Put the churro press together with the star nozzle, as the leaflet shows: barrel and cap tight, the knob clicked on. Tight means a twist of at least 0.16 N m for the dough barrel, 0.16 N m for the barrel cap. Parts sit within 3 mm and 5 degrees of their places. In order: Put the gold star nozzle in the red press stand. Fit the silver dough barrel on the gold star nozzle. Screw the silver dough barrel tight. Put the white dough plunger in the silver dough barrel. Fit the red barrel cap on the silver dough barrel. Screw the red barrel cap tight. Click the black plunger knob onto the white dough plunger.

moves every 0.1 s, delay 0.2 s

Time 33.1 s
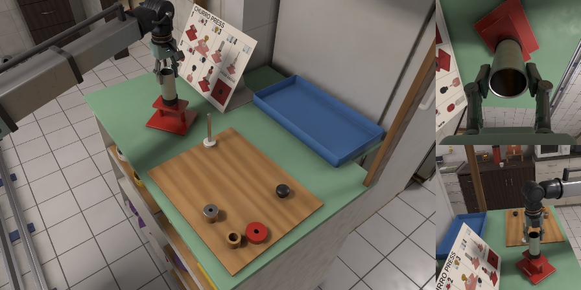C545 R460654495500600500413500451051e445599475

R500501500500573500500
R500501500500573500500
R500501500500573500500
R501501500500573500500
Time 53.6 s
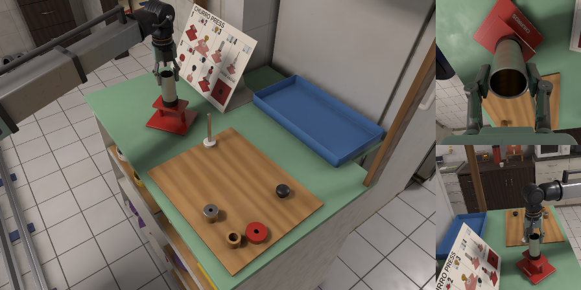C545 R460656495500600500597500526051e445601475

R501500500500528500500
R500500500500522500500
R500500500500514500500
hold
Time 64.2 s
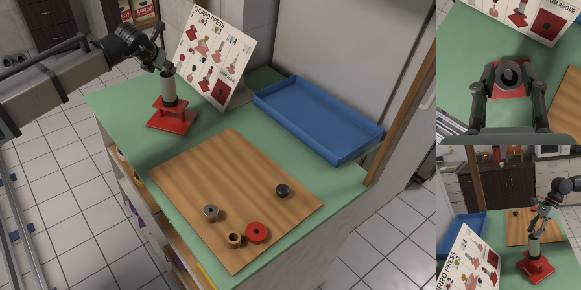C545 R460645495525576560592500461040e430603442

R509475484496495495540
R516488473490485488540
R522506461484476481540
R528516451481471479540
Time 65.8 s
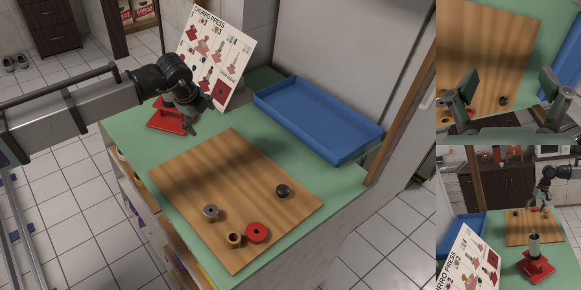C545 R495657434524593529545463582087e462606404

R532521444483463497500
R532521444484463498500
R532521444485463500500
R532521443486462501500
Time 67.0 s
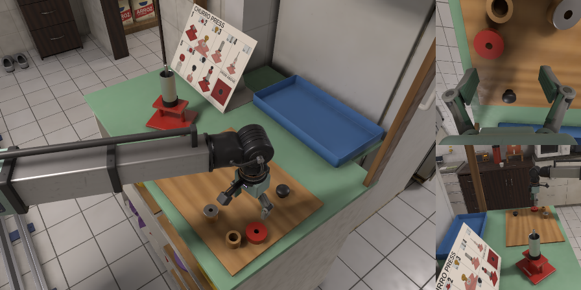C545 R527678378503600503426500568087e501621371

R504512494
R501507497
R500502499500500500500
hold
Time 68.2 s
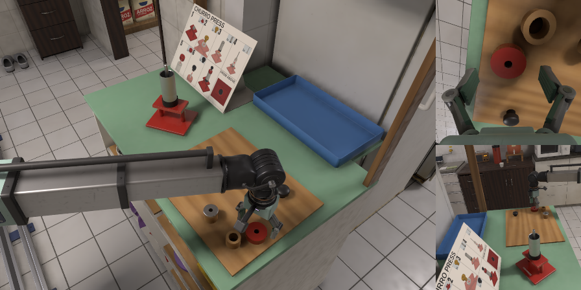C545 R531691371500600500417500555087e507631367

R500514500
R500507500
R500503500
hold
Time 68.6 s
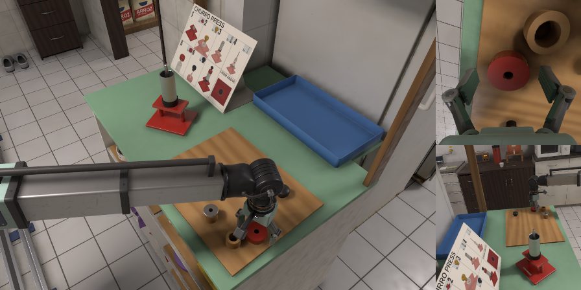C545 R531698371500600500417500555087e507637367

R500500500500500500460
R500500500500500500460
R500500500500500500460
R500500500500500500460
hold
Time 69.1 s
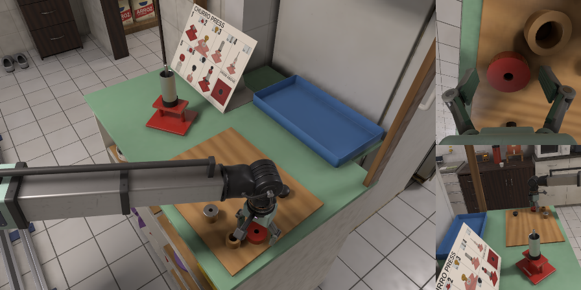C545 R531698371500600500417500555084e507638367

hold
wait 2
R500494500
R500487500
R499473502
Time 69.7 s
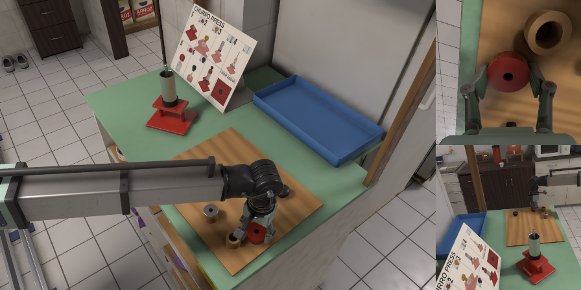C545 R531698371500600500417500555058e507638367

R498460504
R494448511
R490444517500498500500
R487449523500488499500
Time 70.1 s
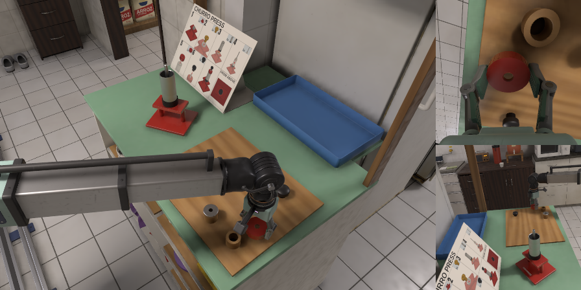C545 R531688372500600500417500555058e506627368

R485458527500476498500
R481464535500468498500
R476465542500465498500
R473463548500465497500
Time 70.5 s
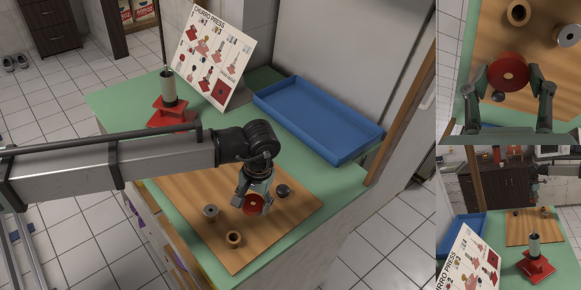C545 R526671380502600500408502540058e500613376

R472463549501465497500
R472462549500466497500
R472463550500466497500
R472464552500465497500
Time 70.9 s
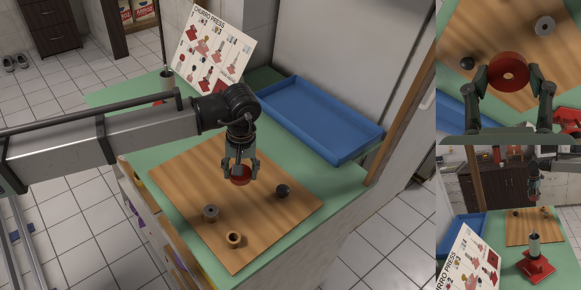C545 R517658397505600501400505497058e489601390

R471467552500464497500
R470469553499463497500
R469472554499463498500
R469474555498463498500
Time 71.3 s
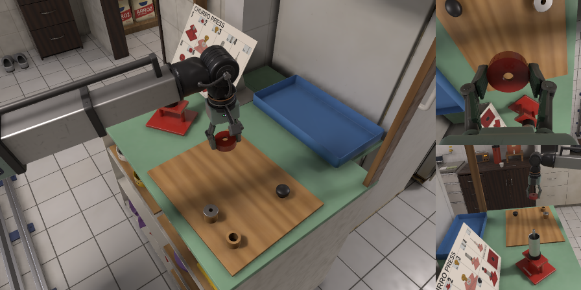C545 R507645415508600503411509456058e478591404

R469478556498463498500
R468481556498463499500
R467484557498464499500
R467488558498464500500
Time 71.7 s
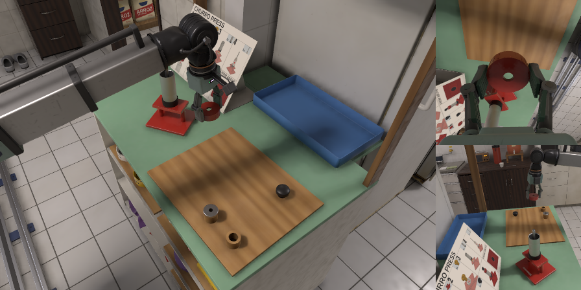C545 R497637432509599505435509424058e471585417

R466491559498464500500
R466496560497464501500
R466499560497465501500
R466501560497465502500
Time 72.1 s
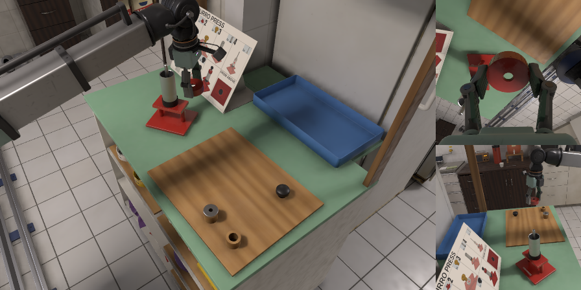C545 R483632455507600505480507402058e459580439

R466502559497465502500
R467502557497465502500
R468503555497467502500
R473502547497471502500
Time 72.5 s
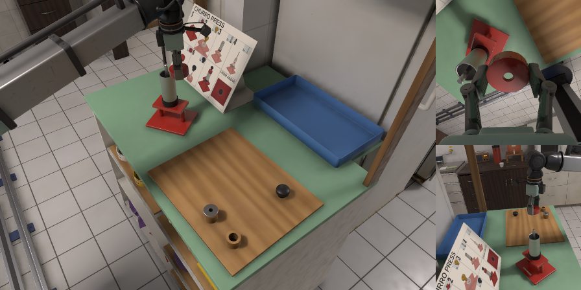C545 R471632476503600503523502403058e451581459

R478503538498476502500
R485504525499484502500
R491506515500491501500
R496505507
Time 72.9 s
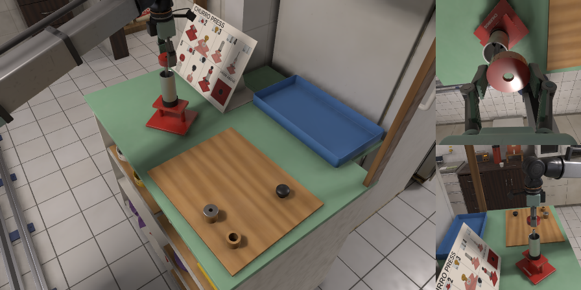C545 R462633492501600500555500416058e446581474

hold
hold
hold
R500505500
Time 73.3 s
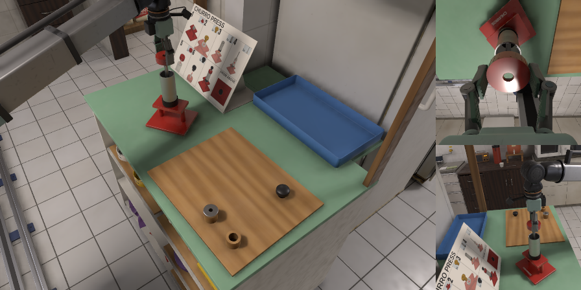C545 R460635495500600500559500419058e445583475

R500511500
R499517500
R499518500
R499518500
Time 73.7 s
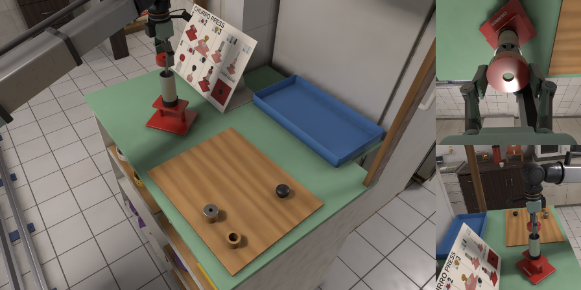C545 R460638495500600500559500419058e445585475

R500517500
R500517500
R500516500
R500515500
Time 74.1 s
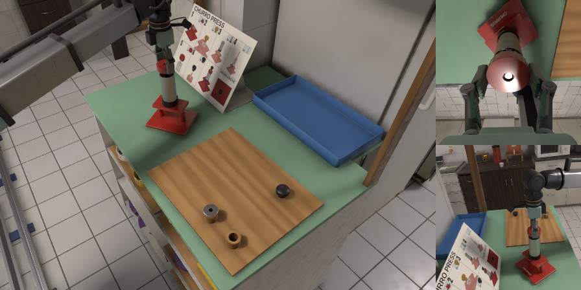C545 R460645495500600500559500419058e445591475

R500513500
R500508500
hold
hold
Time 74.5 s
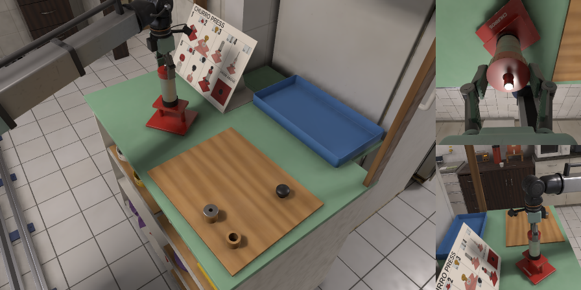C545 R460649495500600500559500419058e445595475

R500502500500525500500
R500502500500550500500
R500502500500568500500
R500502500500572501500
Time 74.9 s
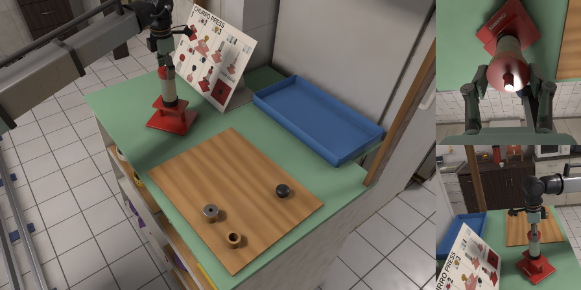C545 R460649495500600500537500407058e445595475

R500502500501573501500
R500502500501574501500
R500502500500574500500
R500502499500574500500
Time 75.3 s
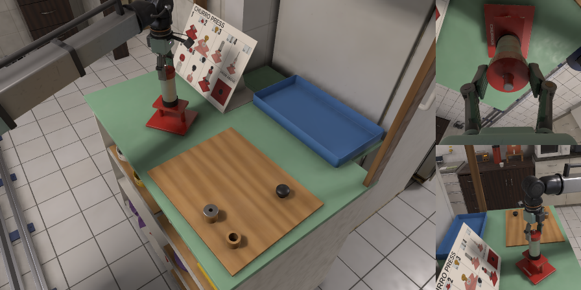C545 R460649495500600501453501412058e445595475

R500502499500573500500
R499502499500573500500
R499502499500574501500
R499502499500574501500
